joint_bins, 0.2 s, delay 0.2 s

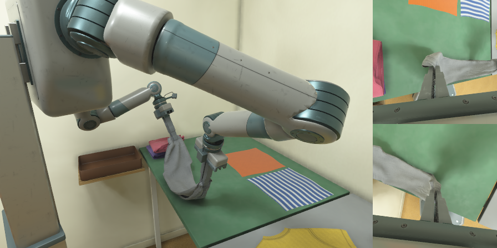R joints 58 47 -103 122 48 -55 93, 415 -141 910, 7 31 -95, -13 -94 -31, 4. L joints 14 26 -15 107 54 -95 20, 530 197 948, 9 -46 -89, -15 -89 44, 4. Torso joints 930. Base. Camera -128 -736 1414, 58 74 -33, 78 -63 -3

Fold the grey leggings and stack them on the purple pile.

144 127 126 123 155 130 99 0 127 123 137 139 128 124 146 0 128 128 128 128
